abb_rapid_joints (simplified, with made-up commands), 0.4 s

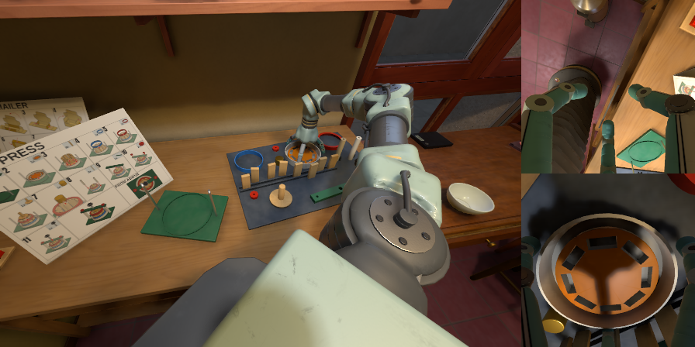R joints 96 81 -122 66 -100 78 -30, 367 -682 25, 0 0 -100, -98 19 0, 142, tips 0 -93 140, 81 47 140, -81 46 140. L joints 95 54 -82 106 -128 125 19, 473 293 218, 0 0 -100, 98 18 0, 60, tips 0 38 147, 33 -19 147, -33 -19 146. Torso joints 371. Base. Head -49 46. Camera 78 -63 586, 45 -52 -72, -76 -65 0
T_ROB_R: MoveAbsJ [95.6,80.7,-121.6,65.5,-99.9,78.5,-29.5], v10, fine, tool0;
T_ROB_R: g_MoveTo 142.1;
T_ROB_R: Set_thumb [0.0,-93.3,140.3];
T_ROB_R: Set_index [81.0,46.8,139.9];
T_ROB_R: Set_middle [-80.8,46.5,140.1];
T_ROB_L: MoveAbsJ [95.4,53.6,-82.4,105.6,-128.0,125.4,19.1], v10, fine, tool0;
T_ROB_L: g_MoveTo 60.4;
T_ROB_L: Set_thumb [0.0,38.2,146.8];
T_ROB_L: Set_index [33.5,-19.2,146.9];
T_ROB_L: Set_middle [-32.9,-18.6,146.4];
Set_torso [370.9];
Set_base [0.0,0.0,0.0];
Set_head [-49.1,46.0];

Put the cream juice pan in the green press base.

T_ROB_R: MoveAbsJ [95.9,81.0,-121.5,65.9,-100.3,78.7,-29.4], v10, fine, tool0;
T_ROB_R: Set_thumb [0.0,-91.5,141.3];
T_ROB_R: Set_index [79.0,45.9,140.8];
T_ROB_R: Set_middle [-79.0,45.6,141.1];
T_ROB_L: MoveAbsJ [95.4,53.7,-82.4,105.7,-128.0,125.4,19.1], v10, fine, tool0;
T_ROB_L: g_MoveTo 60.3;
T_ROB_L: Set_thumb [0.0,38.6,146.9];
T_ROB_L: Set_index [33.3,-19.2,147.0];
T_ROB_L: Set_middle [-33.0,-18.8,146.3];
Set_base [0.0,0.1,0.0];
